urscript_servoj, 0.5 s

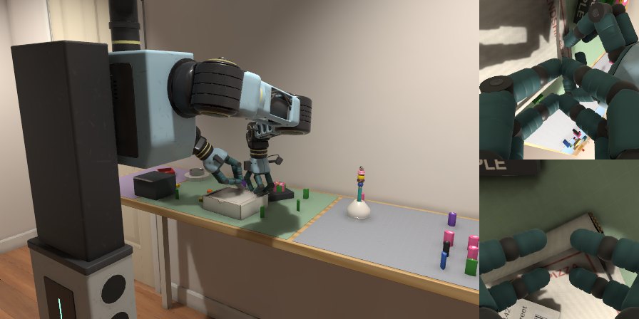R joints 75 13 -96 65 -99 75 -4, 531 -49 844, 0 1 -100, -54 -84 -1, 16, tips 19 -16 109, 19 16 109, -19 16 109, -19 -16 109. L joints 58 40 -89 119 23 -53 -111, 462 -7 909, 55 -46 -69, 68 -22 69, 0, tips 19 7 130, 19 -4 129, -19 -5 130, -19 5 130. Torso joints 733. Base. Camera -495 -672 1245, 81 55 -22, 56 -83 -1
servoj([1.3074, 0.2271, -1.6755, 1.1278, -1.7361, 1.3067, -0.0671]) # right
rq_move(219) # right
set_thumb([0.019, -0.016, 0.109]) # right
set_index([0.019, 0.016, 0.109]) # right
set_middle([-0.019, 0.016, 0.109]) # right
set_ring([-0.019, -0.016, 0.109]) # right
servoj([1.0118, 0.6920, -1.5457, 2.0798, 0.4063, -0.9258, -1.9288]) # left
rq_move(255) # left
set_thumb([0.019, 0.007, 0.130]) # left
set_index([0.019, -0.004, 0.129]) # left
set_middle([-0.019, -0.005, 0.130]) # left
set_ring([-0.019, 0.005, 0.130]) # left
set_torso([0.733])
set_base([0.000, 0.000, 0.0000])

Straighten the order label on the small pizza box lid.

servoj([1.3024, 0.2204, -1.6805, 1.1182, -1.7406, 1.3019, -0.0701]) # right
rq_move(218) # right
set_middle([-0.019, 0.021, 0.113]) # right
set_ring([-0.019, -0.023, 0.114]) # right
servoj([0.9794, 0.6640, -1.5767, 2.1287, 0.2054, -1.0441, -1.8891]) # left
set_thumb([0.019, -0.010, 0.121]) # left
set_index([0.019, 0.024, 0.110]) # left
set_middle([-0.019, 0.022, 0.112]) # left
set_ring([-0.019, -0.021, 0.111]) # left
set_base([0.000, 0.000, 0.0001])
